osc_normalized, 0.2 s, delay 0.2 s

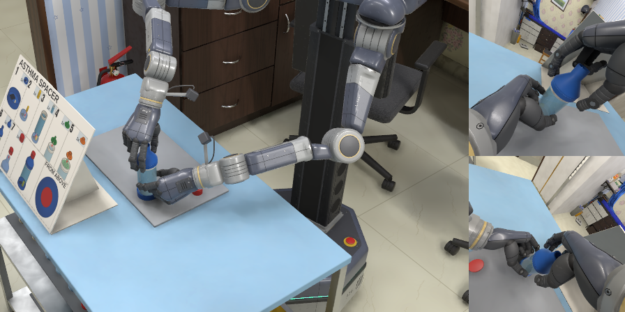R 640 -110 129, 1 -2 -100, 96 29 1, 64, tips 15 7 124, 24 86 125, 6 87 126, -10 40 65, -22 39 59. L 642 -108 59, 0 -92 -40, -100 0 0, 28, tips 14 -17 124, 14 -76 125, 6 -45 63, -10 -43 56, -22 -42 51. Base. Camera 1625 888 1251, -63 -46 -62, -61 79 4

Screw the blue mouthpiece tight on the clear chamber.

[-0.001, 0.003, -0.001, 0.000, 0.005, 0.442, -0.34, 0.000, 0.000, 0.000, 0.000, 0.000, 0.000, 0.000, 0.000, 0.000, 0.000, 0.000, 0.000, 0.000, 0.000, 0.000, 0.000, 0.000, 0.000, 0.000, 0.000, 0.000, 0.73, 0.000, 0.000, 0.000, 0.000, 0.000, 0.000, 0.000, 0.000, 0.000, 0.000, 0.000, 0.000, 0.000, 0.000, 0.000, 0.000, 0.000, 0.000]
